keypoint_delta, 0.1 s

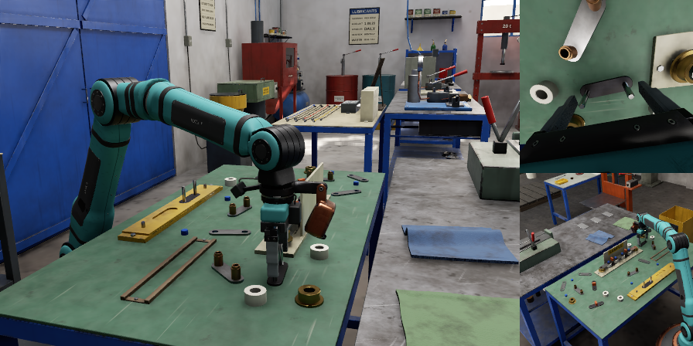R 29 392 891, 0 100 0, 20 0 98, 110. Base. Camera 429, 0 24 97, 100 2 0

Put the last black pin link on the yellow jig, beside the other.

R500502500 B500500500
